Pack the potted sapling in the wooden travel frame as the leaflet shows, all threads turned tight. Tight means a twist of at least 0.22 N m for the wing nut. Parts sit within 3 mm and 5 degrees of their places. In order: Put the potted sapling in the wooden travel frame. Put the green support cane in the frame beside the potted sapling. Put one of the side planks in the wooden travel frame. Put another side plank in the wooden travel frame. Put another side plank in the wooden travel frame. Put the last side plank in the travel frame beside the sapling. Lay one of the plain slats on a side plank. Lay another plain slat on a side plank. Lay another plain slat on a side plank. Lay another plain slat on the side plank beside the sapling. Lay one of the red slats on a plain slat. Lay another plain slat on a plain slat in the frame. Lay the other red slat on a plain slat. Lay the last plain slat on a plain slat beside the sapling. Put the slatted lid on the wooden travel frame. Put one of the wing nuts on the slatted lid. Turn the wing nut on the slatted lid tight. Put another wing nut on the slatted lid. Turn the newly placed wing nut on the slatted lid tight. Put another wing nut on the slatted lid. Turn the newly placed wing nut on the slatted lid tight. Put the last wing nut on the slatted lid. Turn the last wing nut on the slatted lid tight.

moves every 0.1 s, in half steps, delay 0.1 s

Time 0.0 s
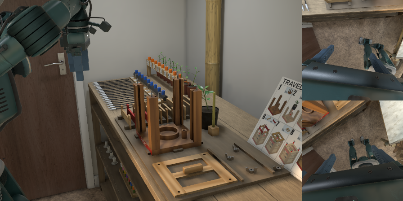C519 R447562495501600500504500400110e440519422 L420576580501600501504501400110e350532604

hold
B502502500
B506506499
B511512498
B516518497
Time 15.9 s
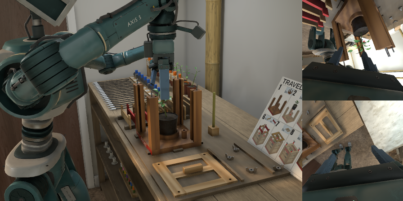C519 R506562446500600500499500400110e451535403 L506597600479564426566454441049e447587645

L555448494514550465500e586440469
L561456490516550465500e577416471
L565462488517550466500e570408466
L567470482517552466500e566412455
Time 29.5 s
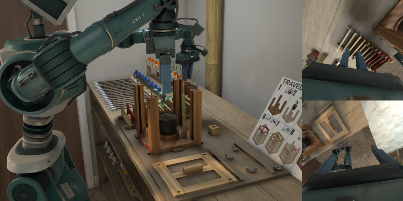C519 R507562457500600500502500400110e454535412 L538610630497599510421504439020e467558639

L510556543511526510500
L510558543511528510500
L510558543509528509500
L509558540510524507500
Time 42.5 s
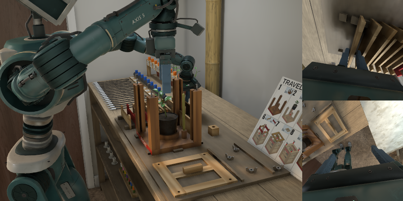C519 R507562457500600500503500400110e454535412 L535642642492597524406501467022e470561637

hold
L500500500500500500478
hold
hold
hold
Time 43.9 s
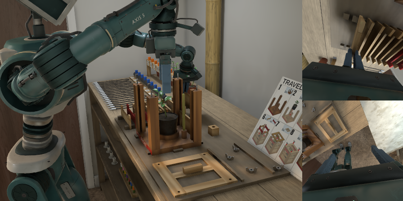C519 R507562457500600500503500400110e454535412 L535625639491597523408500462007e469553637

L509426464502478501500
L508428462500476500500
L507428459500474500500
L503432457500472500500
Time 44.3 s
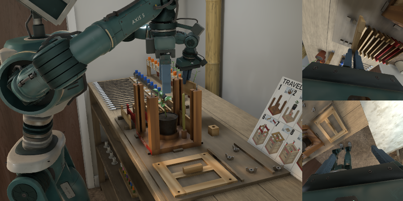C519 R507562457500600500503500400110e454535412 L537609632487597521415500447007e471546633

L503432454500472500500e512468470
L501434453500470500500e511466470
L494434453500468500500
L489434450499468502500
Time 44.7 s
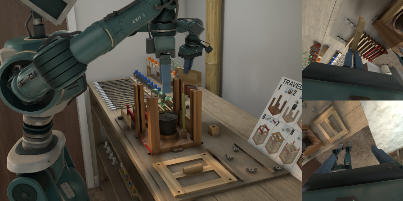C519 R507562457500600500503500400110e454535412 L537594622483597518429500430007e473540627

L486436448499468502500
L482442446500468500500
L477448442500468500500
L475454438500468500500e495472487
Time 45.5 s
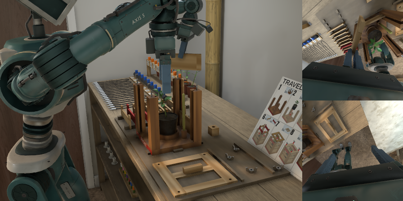C519 R507562457500600500503500400110e454535412 L527573595475597507471499404007e472529620

L478482418500466500500
L479486416498466499500
L482490415498468499500e504484473
L484496416500470500500e504484469
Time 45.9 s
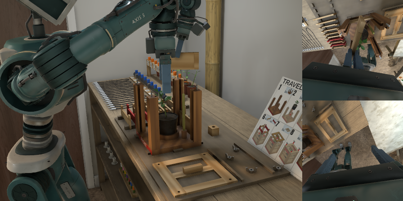C519 R507562457500600500503500400110e454535412 L522569578474597500496499400007e473526615

L484500414500470500500e507490468
L484506414499472502500e509496469
L485514419499474502500e509496469
L486528424500478500500
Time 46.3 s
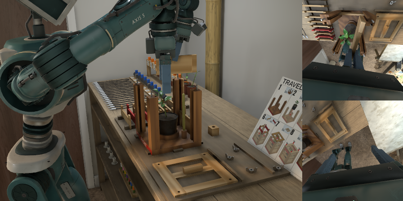C519 R507562457500600500503500400110e454535412 L518569559474596495517500401007e475524607

L488542434498480499500
L494546450498484499500
L496542471500488500500
L497530487500494500500
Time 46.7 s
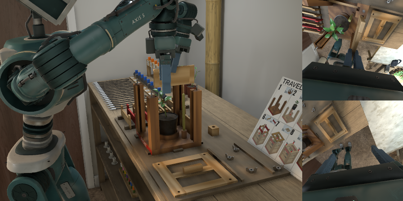C519 R507562457500600500503500400110e454535412 L516578546475596491530499405007e477527604

L499514497
hold
hold
hold
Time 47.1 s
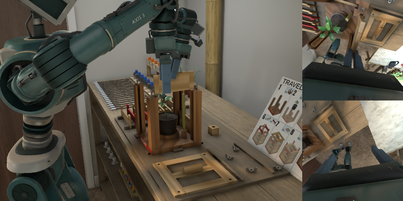C519 R507562457500600500503500400110e454535412 L516581545475596491532499405007e478527604

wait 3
L501508498
L501516498
L501520498
L500518500e499500502
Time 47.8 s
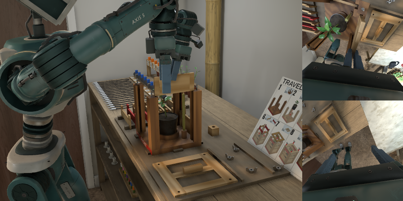C519 R507562457500600500503500400110e454535412 L516584545475596491532499405007e478529604

hold
L500502500
hold
hold
L500520500500498500508
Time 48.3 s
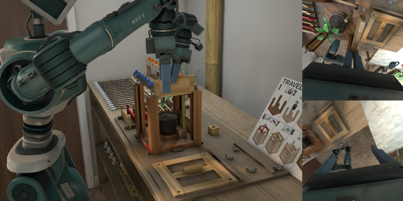C519 R507562457500600500503500400110e454535412 L516585545475596491532499405007e478528604

L498542499
L500560500500500500500
L500568500504502502500
L499572502519500507500e519526462
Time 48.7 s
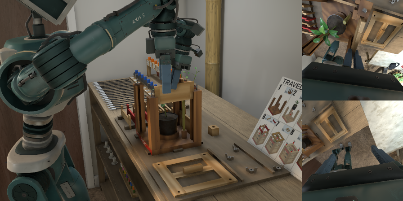C519 R507562457500600500503500400110e454535412 L516595545475596491532500405007e480534604

L498572504533500510500e523524431
L498574504540502513508e523536418
L498574504540500513508e522546415
L498576504530500511508
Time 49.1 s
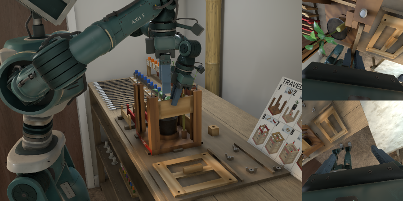C519 R507562457500600500503500400110e454535412 L516610545467594513531523408013e485541589

L499578502521500508508
L499578502512500504508
L499574502506500501508
L499564502
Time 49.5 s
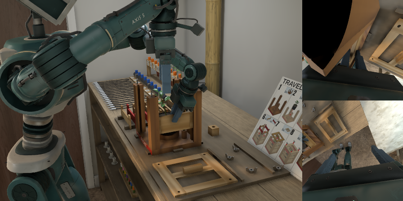C519 R507562457500600500503500400110e454535412 L516626546464590524530536412016e487552582

L499552502
L499538502500500500500
L499526502500500500508
L499514502
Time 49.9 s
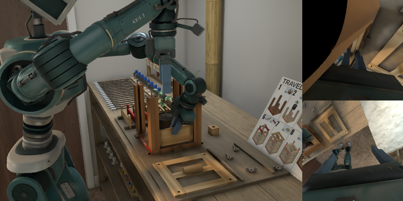C519 R507562457500600500503500400110e454535412 L516637546463590525530536412016e487558581

hold
hold
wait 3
L499504502500500500510
L499500502
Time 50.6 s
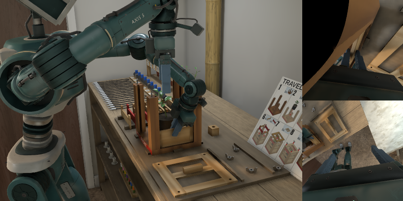C519 R507562457500600500503500400110e454535412 L516637546464590524530536412016e487558581

hold
L500496500502500501500
L502480496
L504460493
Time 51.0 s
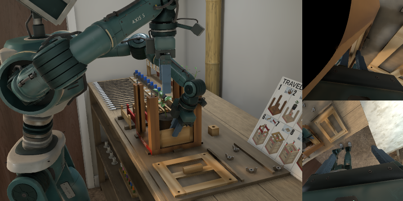C519 R507562457500600500503500400110e454535412 L516636546464590525530537412026e487557581

L504430491
L502406492500500500496
L502398496500504500500
L501400503498508499500
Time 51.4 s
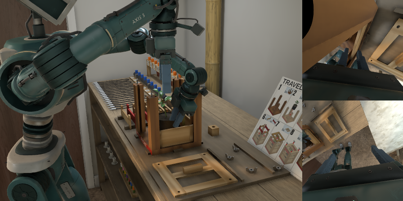C519 R507562457500600500503500400110e454535412 L516620544464590525530536412022e486548582

L500400509496516500500
L499400515494522499500e484438519
L500404522494524499500e481440520
L499408529496526500500e480450526
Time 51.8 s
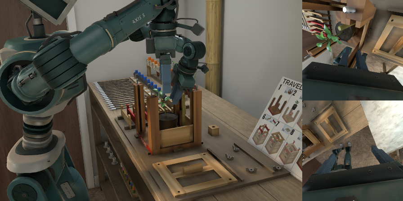C519 R507562457500600500503500400110e454535412 L516598546469591526518533407022e483535587

L499420542496526500500e479456539
L497434556494526499500
L494456571493528501500
L492478579493530501500
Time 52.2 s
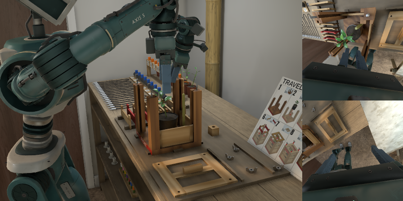C519 R507562457500600500503500400110e454535412 L516582557475593528499528404022e479527598

L494500584493532501500
L494514584492534503500e474500579
L495524582492534503500e473504573
L494530580492534503500
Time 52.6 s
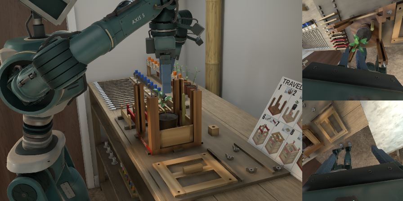C519 R507562457500600500503500400110e454535412 L515582575481594527475522406022e473527616

L495534578494534504500
L498534577494534504500
L498534575494532504500
L502534572494532504500
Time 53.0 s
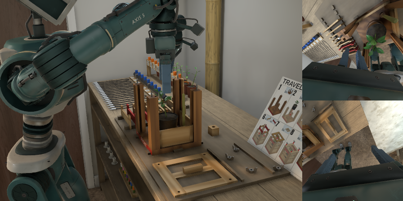C519 R507562457500600500503500400110e454535412 L514590592486595526451517414022e467532630

L506536570494530504500e474520543
L511536568496530504500
L515540565496530504500
L520548563496530504500
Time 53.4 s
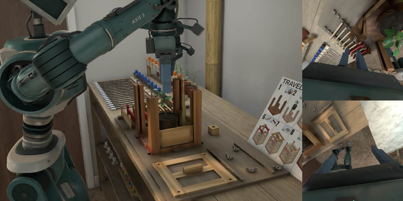C519 R507562457500600500503500400110e454535412 L516597607489596525432512427022e463538639

L521552562496528504500
L520554559496528504500
L519554556497528505500
L519556556497526505500
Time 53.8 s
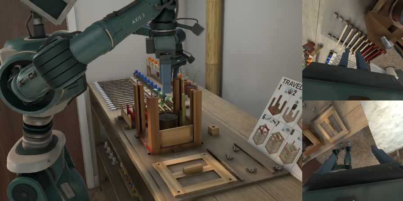C519 R507562457500600500503500400110e454535412 L521609620491597524418506443022e461545643

L519560556497524505500e502526505
L520562554498524504500e503526504
L519562552498522504500e507524499
L516560548498518504500
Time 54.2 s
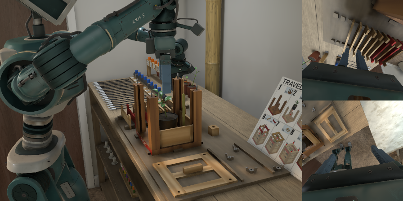C519 R507562457500600500503500400110e454535412 L525622632492597524409502459022e462551644

L512550535499514502500
L507538521500508500500
L504520511500504500500
hold
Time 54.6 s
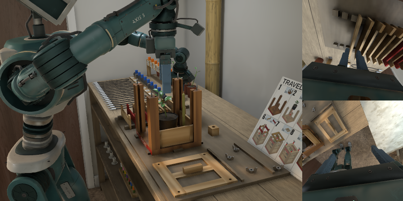C519 R507562457500600500503500400110e454535412 L527632639492597524406500467022e463555643

hold
hold
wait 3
L500510500
L500522500
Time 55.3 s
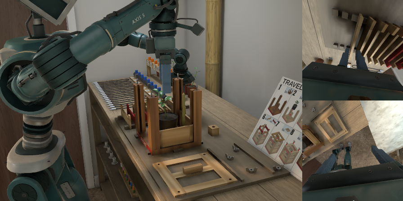C519 R507562457500600500503500400110e454535412 L528632639492597524406500467022e463555643

L501532498
L501534498
L500530500
L498524499500500500478
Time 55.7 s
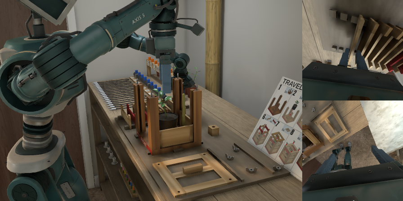C519 R507562457500600500503500400110e454535412 L528639639492597524406500467022e465559642

L500514500
hold
hold
hold
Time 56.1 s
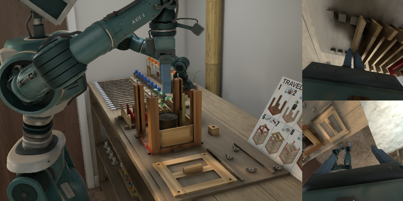C519 R507562457500600500503500400110e454535412 L528642639492597524406500467007e465559642

hold
L500496500
L500480500
L500458500
L496430496e487464509
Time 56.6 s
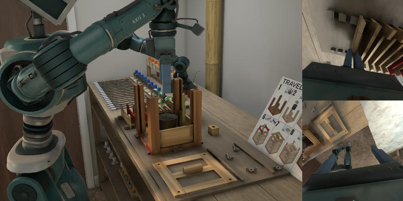C519 R507562457500600500503500400110e454535412 L528639639492597524406500467007e464558643

L490406493e481450511
L477392484
L464390473
L452398463
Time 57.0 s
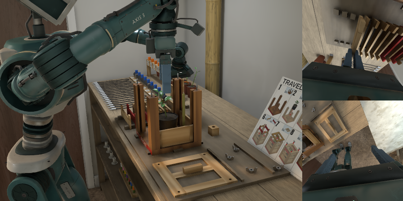C519 R507562457500600500503500400110e454535412 L524618636493597524406501467007e458547647

L442408451
L434416439
L435424428e476464504
L442430418
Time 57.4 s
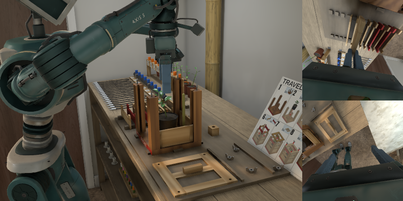C519 R507562457500600500503500400110e454535412 L511598625493597524405501467007e450540650

L451434409
L462436401
L469438395e529454459
L472440395e532450449
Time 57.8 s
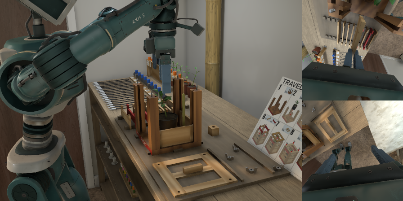C519 R507562457500600500503500400110e454535412 L501584606493597524405501468007e453532644

L473440393e530450444
L473446393e531452437
L473452393e531454433
L473470397497500501500e528464434
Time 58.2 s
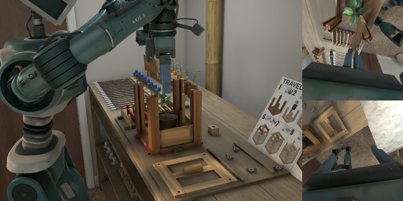C519 R507562457500600500503500400110e454535412 L494572583492597524405501468007e460521631

L475492407e528476440
L479526429e527492455
L486552451e526506470
L493558474e521514484
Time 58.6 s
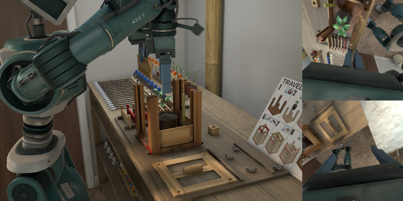C519 R507562457500600500503500400110e454535412 L489573565492597524405500468007e465518620

L496544489
L499524497
hold
L500500500
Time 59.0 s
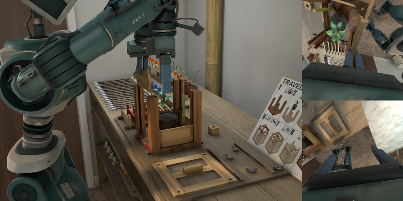C519 R507562457500600500503500400110e454535412 L488581562492597523405500468007e467520619

hold
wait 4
L500510500502500501500
L500518500
L500522500
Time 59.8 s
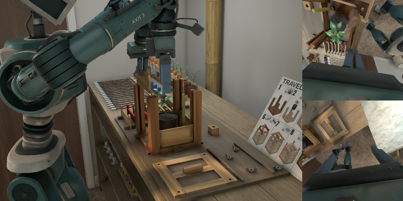C519 R507562457500600500503500400110e454535412 L488582562491597524405500468007e468521619

L500520500
L500512500
hold
hold
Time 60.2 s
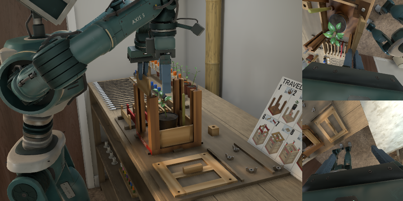C519 R507562457500600500503500400110e454535412 L488585562491597524405500468007e469522619

L500520500500500500508
L500542500
L500558500e513518495
L500568500502500496500
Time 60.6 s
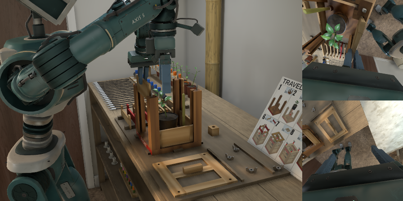C519 R507562457500600500503500400110e454535412 L488593562491597524405500468007e471525619

L500572500507500481500
L500572500510502467500
L502572501513502460508
L502574501514500462508e522502446
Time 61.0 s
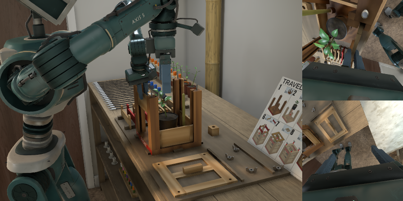C519 R507562457500600500503500400110e454535412 L489609562511595531407521469012e474527614

L502574501510500471508e526512448
L500574500505502480508e527526455
L499576502503500490508
L497574501502500496500
